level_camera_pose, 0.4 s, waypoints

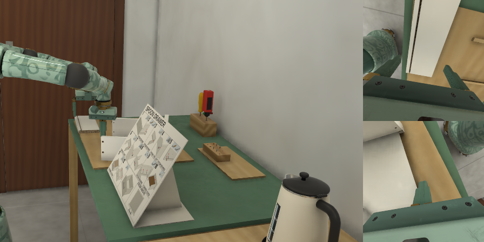R -300 572 1662, 2 100 0, -100 2 0, 0. L -426 561 1927, 0 100 0, 95 0 31, 110. Base. Camera 644, 2 28 96, 100 -7 0
R425643666502600500400502500000 L393640732500600500595500531110 B500500500

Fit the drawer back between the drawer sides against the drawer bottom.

L393655732500600500595500531110
